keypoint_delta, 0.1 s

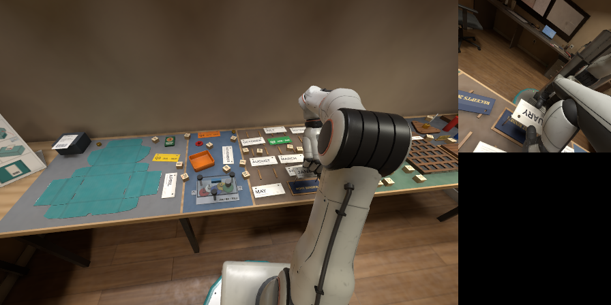R 361 556 463, 4 100 0, 11 0 -99, 30, tips 23 32 157, 24 102 158, 9 64 89, -14 61 79, -32 59 72. Base. Camera 1433, 0 69 72, 100 0 0

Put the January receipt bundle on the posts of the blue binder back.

R493501499501499485498499515t500509497i501493498m500500500r500500500l501500500 B500500500
